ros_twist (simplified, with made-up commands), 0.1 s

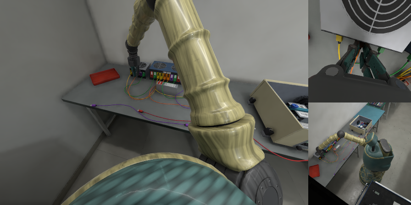R 894 -253 57, 0 0 -100, -69 -72 0, 12. Base. Head -27 46. Camera 122 -37 527, 62 -31 -72, -45 -89 0

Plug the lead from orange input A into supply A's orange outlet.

twist: {linear: {x: -0.001, y: 0.003, z: 0.003}, angular: {x: 0.00, y: 0.00, z: 0.00}}
gripper: {position: 0.029}
cmd_vel: {linear: {x: 0.000, y: 0.000}, angular: {z: 0.00}}
head: {pan: 0.00, tilt: 0.00}
